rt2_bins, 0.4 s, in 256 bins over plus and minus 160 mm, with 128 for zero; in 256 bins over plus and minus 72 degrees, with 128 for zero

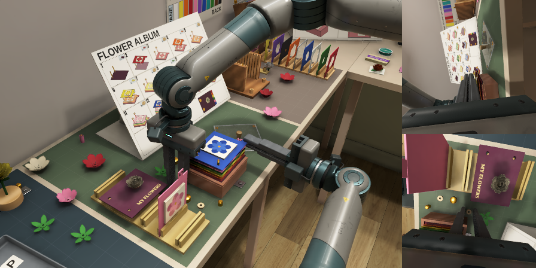R 653 18 13, 0 0 -100, 100 1 0, 24. L 548 -146 79, 100 -8 0, 0 0 -100, 1. Base. Camera 258 531 631, 44 -68 -59, -83 -56 2

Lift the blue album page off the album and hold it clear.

0 128 128 128 128 128 128 207 128 128 134 128 128 128 249 128 128 128
